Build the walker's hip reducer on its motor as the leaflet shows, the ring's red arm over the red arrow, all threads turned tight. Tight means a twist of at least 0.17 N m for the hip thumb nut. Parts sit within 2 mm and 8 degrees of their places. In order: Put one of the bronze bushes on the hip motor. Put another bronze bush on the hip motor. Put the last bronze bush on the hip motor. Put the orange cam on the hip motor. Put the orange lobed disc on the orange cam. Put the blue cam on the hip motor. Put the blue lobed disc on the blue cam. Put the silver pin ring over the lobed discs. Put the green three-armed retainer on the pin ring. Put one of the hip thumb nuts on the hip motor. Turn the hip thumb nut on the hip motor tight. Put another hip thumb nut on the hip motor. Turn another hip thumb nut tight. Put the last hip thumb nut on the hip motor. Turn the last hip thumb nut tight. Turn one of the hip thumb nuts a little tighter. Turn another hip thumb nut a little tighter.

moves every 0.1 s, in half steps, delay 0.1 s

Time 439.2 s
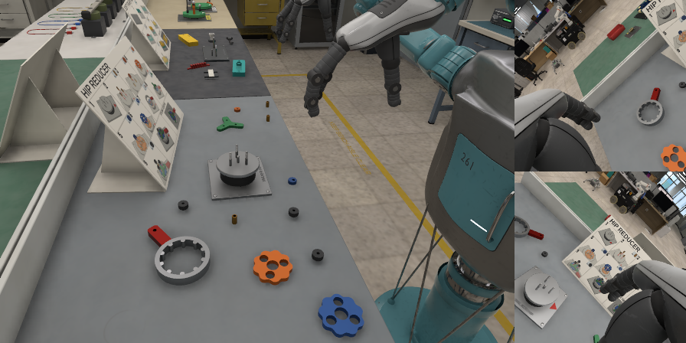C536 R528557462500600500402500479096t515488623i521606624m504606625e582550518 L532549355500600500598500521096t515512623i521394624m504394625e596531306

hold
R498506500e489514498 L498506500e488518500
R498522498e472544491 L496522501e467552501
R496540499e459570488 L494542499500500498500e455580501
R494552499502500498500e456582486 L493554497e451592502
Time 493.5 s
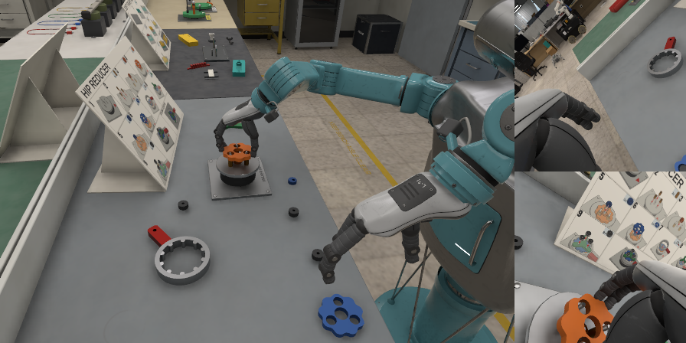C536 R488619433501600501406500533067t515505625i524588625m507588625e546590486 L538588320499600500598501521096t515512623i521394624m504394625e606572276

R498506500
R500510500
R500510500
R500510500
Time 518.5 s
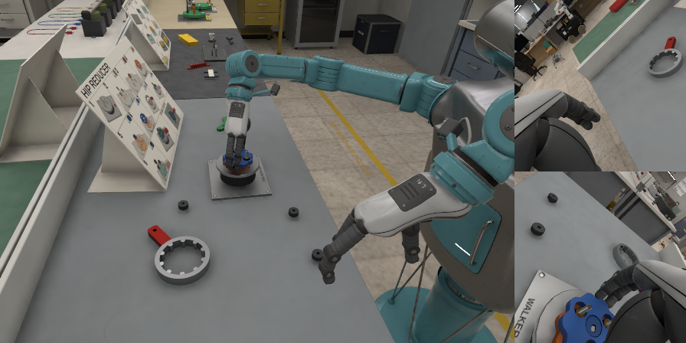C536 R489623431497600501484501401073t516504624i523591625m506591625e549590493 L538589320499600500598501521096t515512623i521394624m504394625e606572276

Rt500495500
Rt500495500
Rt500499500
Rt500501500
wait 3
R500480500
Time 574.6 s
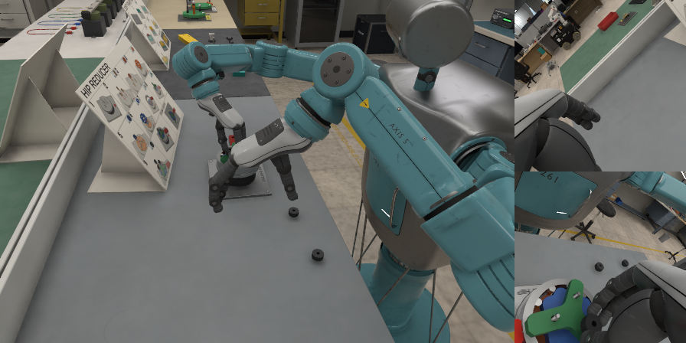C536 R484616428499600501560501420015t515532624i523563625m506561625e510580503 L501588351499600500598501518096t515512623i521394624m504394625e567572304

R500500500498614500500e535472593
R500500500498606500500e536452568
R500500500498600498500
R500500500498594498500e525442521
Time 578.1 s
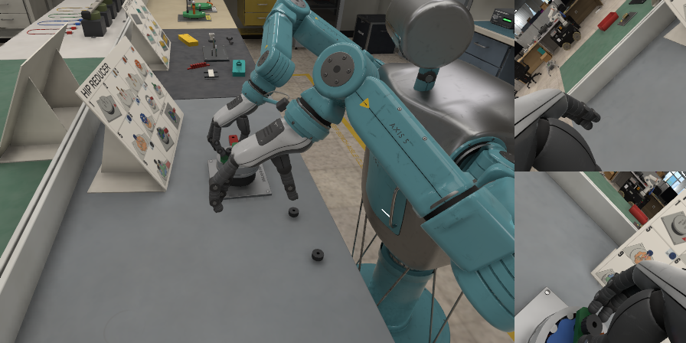C536 R485616429500600501408501460026t515527625i524567625m506568626e520557512 L501589351499600500598501518096t515512623i521394624m504394625e567572304

R498500500498404498500
R498500500498408498500
R496500501500410500500e475580509
R498500500500406500500
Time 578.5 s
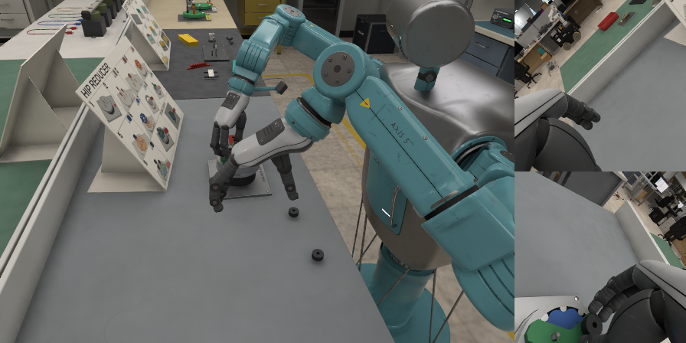C536 R485616429500600500449500414026t515527625i524567625m506568626e519565518 L501589351499600500598501518096t515512623i521394624m504394625e567572304

R498502500500402498500
R500500498500396500500
R500502498500388500500e467528417
R500502498500382500500
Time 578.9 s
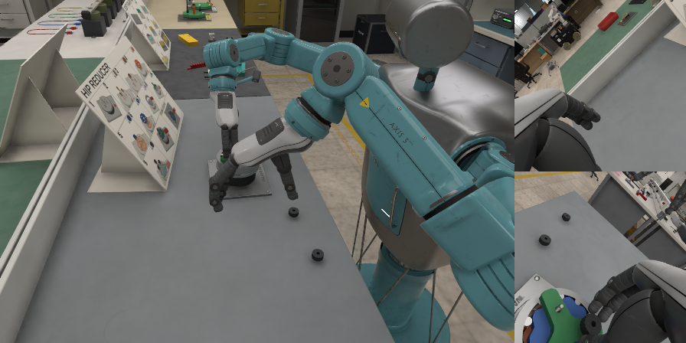C536 R484616429500600500518500402026t515526625i524567625m506568626e513579512 L501588351499600500598501518096t515512623i521394624m504394625e567572304

R502500498500382500500t500502500i500499500m500498500
R502500498502416500500t500505500i500495500m500494500
R502500500502464502500
R500500502t500502499i500500499m500499499
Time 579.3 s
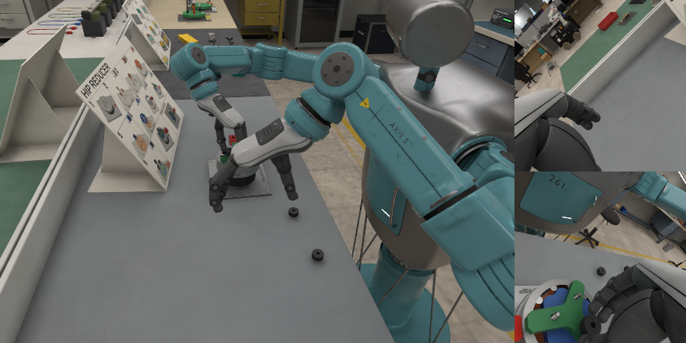C536 R484616428501600499583499445021t515529625i524564625m506564626e508582489 L501589351499600500598501518096t515512623i521394624m504394625e567572304

Rt501506498i500500499m500500498
R500502498502534500500t502510497i499498499m500497498e503492534
R500500500502582500500t502513496i499495499m500495498
R500498502500610500500t501513496
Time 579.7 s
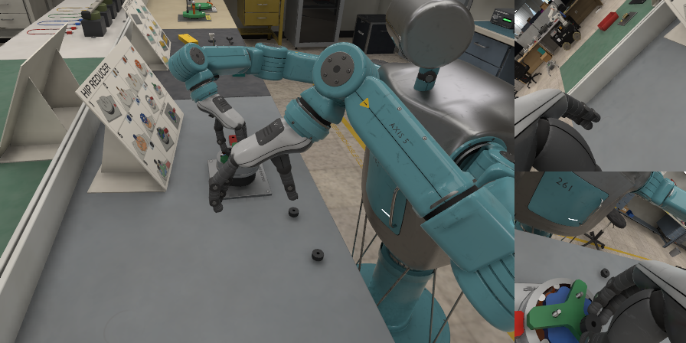C536 R484617428500600500573500431017t515531624i523564625m506562624e509581498 L500589351499600500598501518096t515512623i521394624m504394625e567572304

R502498502498618500500i500495499e533482612
R502498500498614500500t503513496i499493498m499495498
R502498500498606500500e535452562
R502498500498600500500
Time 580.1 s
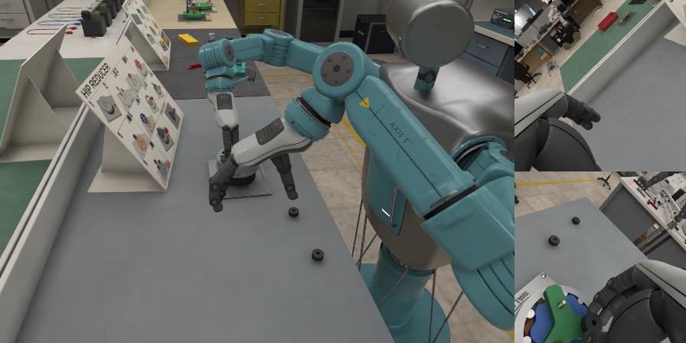C536 R484616429500600501508501400015t514532623i524563625m506562624e513578513 L501588351499600500598501518096t515512623i521394624m504394625e567572304

R502498498498594500500m500496499e526438519
R502498498498592500500
R502498498498594500500
R502500498498596502500e504450458
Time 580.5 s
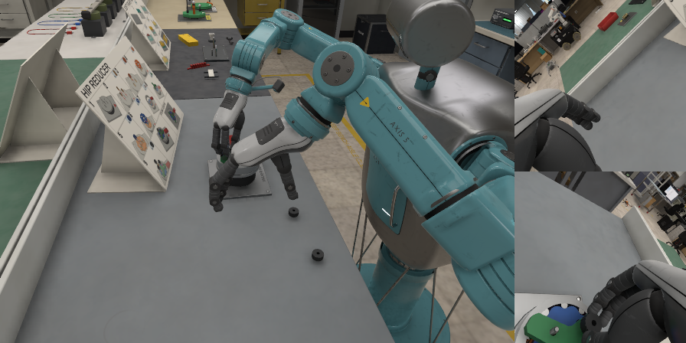C536 R484617429501600501434501425015t514532623i523563625m506561624e519563516 L501588351499600500598501518096t515512623i521394624m504394625e568572304

R502498498500600502500
R500498498500608500500e495452413
R499498496500616502500
R499498496500618502500e495468385
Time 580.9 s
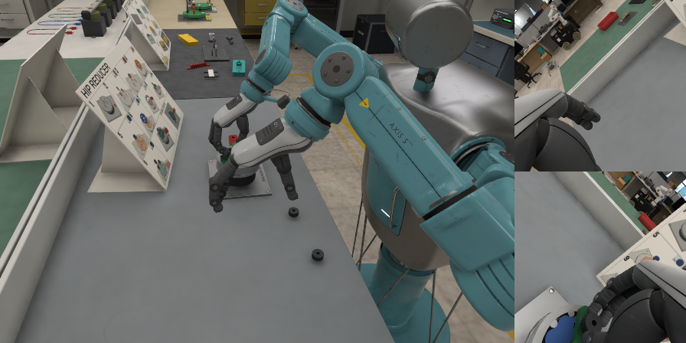C536 R485617429501600500402501481015t514532623i523563625m506561624e519555506 L501588351499600500598501518096t515512623i521394624m504394625e567572304

R498500498500618502500
R498500498502620502500t505514496e504490387
R498498498502602502500
R498498498502556502500
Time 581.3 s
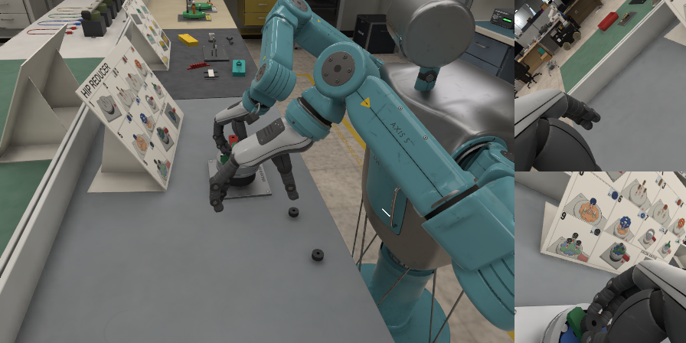C536 R485617429500600500429501570015t514532623i523563625m506560624e519551478 L501588351499600500598501518096t515512623i521394624m504394625e567572304

hold
hold
hold
Rt502508498i500496499m500498499
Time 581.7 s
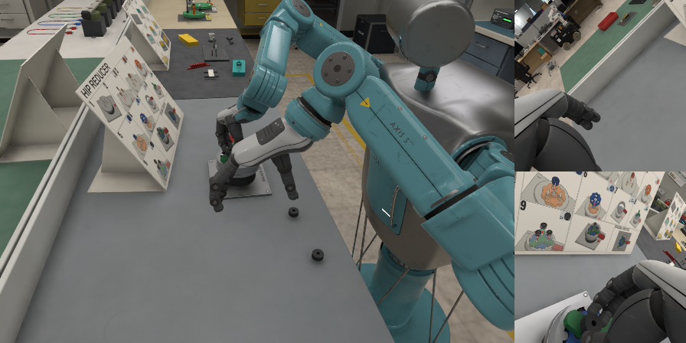C536 R485617428500600500440500580015t514532624i523563625m506561624e519552476 L501588351499600500598501518096t515512623i521394624m504394625e567572304

Rt500501500i500499500m500499500
Rt500499500i500501500m500501500
Rt500499500i500502500m500502500
Rt501499500i500503500m500503500
Ri500502500
R500500500i500499500
Rt501500499i500499500
R500500500500482500500e506488511
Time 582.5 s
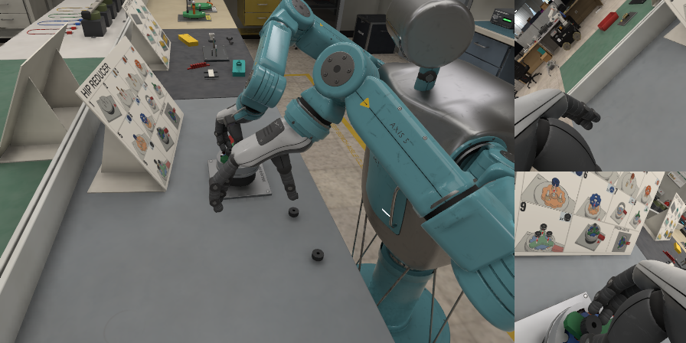C536 R484616428500600500440500580021t514528624i523566625m506564624e519552476 L501589351499600500598501518096t515512623i521394624m504394625e567572304

R498500500500438500500
R498500500500400500500
R500500502500386498500
R500500502500382498500e503516614
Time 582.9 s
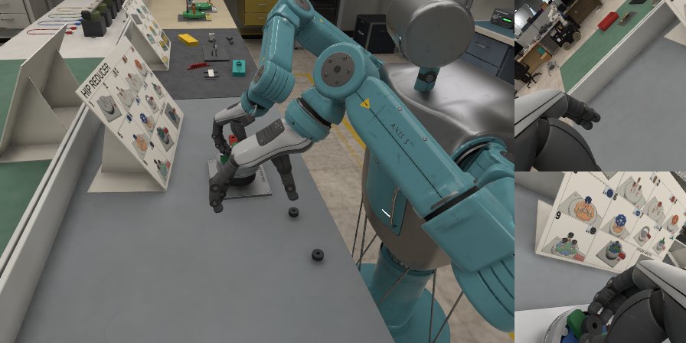C536 R484617428500600500413500549021t515528623i523565625m506564624e519550486 L501589351499600500598501518096t515512623i521394624m504394625e567572304

R500500500498382500500t499501501
R500498500498384500500e507540605
R500500500498392500500t499500500
R500500500498400500500t500499500i500501500m500502500
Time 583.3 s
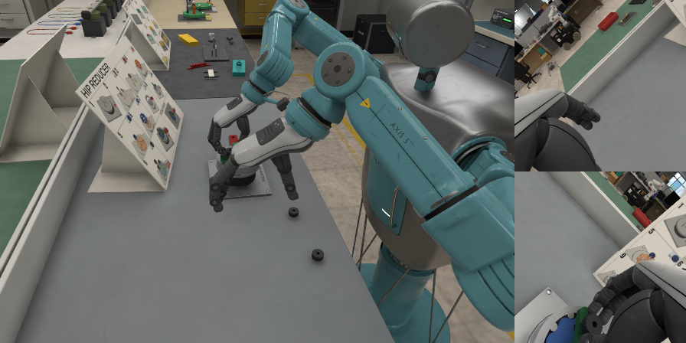C536 R485617429500600501406501466021t514528624i523565625m506564624e520556508 L501588351499600500598501518096t515512623i521394624m504394625e567572304

R498500500500404500500i500502500
R496498499500408500500m500502500
R498500498498408498500t501499501m500502501e476574505
R498502500500406498500
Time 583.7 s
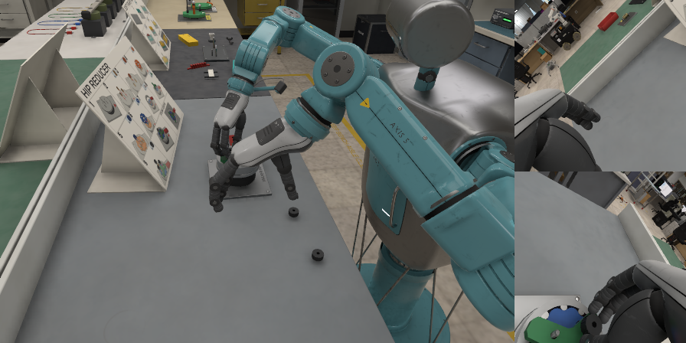C536 R484616428499600501452501413023t514528624i523566625m506566624e519566518 L501589351499600500598501518096t515512623i521394624m504394625e567572304

R498502502500402500500t501499500
R500500498500394500500
R500500498500386500500i500501501
R500502498500382500500e469514390
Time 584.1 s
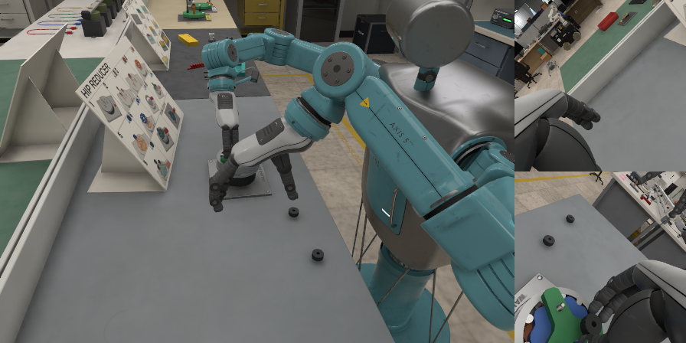C536 R484616429500600500522500402025t515527624i523567625m506567625e512579511 L501588351499600500598501518096t515512623i521394624m504394625e567572304

R502502500500388500500t500502500i500499500m501498500
R502500500502426502500t500504500i500494500m501495500
R500500500502470502500t500504500
Rt500501500i500499500m500499500
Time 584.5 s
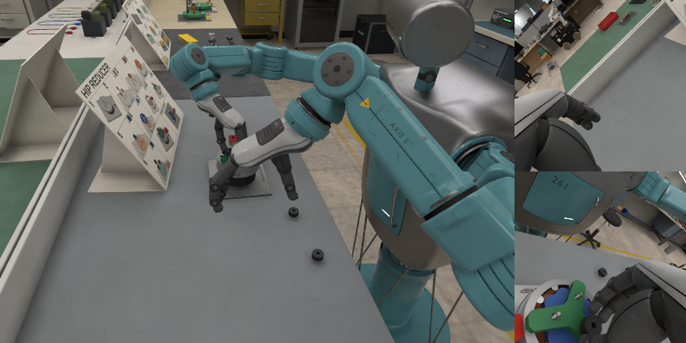C536 R484616428500600499583499445021t515528624i524564626m507564625e508582489 L501589351499600500598501518096t515512623i521394624m504394625e567572304

R500500500t500505499i500500499m499499499
Rt501510497i499497498m499496498
R500500500502506500500t501514496i499494498m499494497
R500500500502544500500m500495498
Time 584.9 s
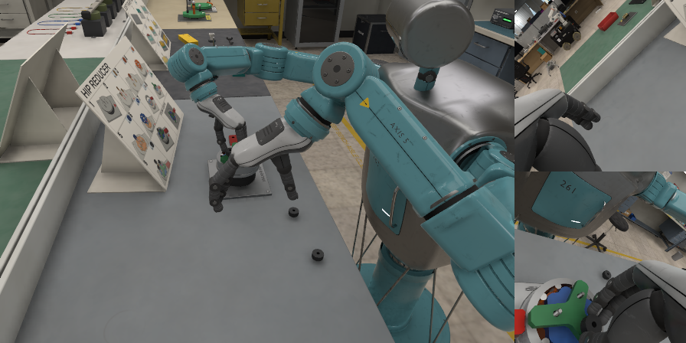C536 R484617428500600500583500445017t515531624i523563625m506562624e508582490 L501589351499600500598501518096t515512623i521394624m504394625e567572304

R500500500500588502500t501513496i499494498m500495498e514494597
R500498500498612502500
R500498500498616500500t501513496
R500498500498612498500m500495498e535466581
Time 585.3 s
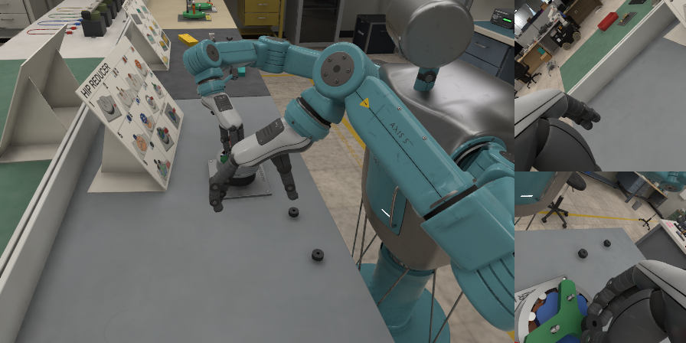C536 R484617429499600501534501406015t515532624i523562624m506561624e512580510 L501589351499600500598501518096t515512623i521394624m504394625e567572304

R500500500498604498500e536444558
R500500500498598500500
R500498500498592500500
R500498500498592500500
